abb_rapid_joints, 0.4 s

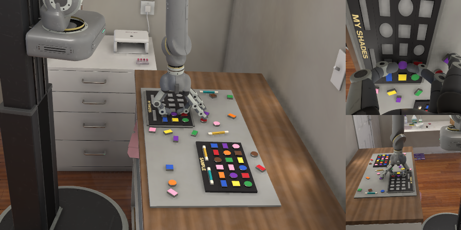R joints -8 47 1 129 -45 1 42, 447 62 23, 6 1 -100, 98 19 6, 19, tips 0 -24 159, 30 115 165, 0 18 161, -30 111 168. Torso joints 927. Base. Camera 517 -1406 899, -4 86 -52, 99 10 8
MoveAbsJ [-7.7,46.8,1.3,129.2,-45.3,1.2,42.1], vmax, fine, tool0;
g_MoveTo 19.2;
Set_thumb [0.0,-24.2,158.7];
Set_index [30.3,114.6,165.0];
Set_middle [0.0,18.3,161.0];
Set_ring [-30.3,111.3,168.0];
Set_torso [926.7];
Set_base [0.0,0.0,0.0];

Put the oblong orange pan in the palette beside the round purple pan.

MoveAbsJ [-1.9,44.8,7.2,127.7,-48.3,7.3,36.6], vmax, fine, tool0;
g_MoveTo 22.7;
Set_thumb [0.0,-24.7,158.2];
Set_index [30.3,123.3,158.2];
Set_middle [0.0,21.9,160.0];
Set_ring [-30.3,123.1,158.1];
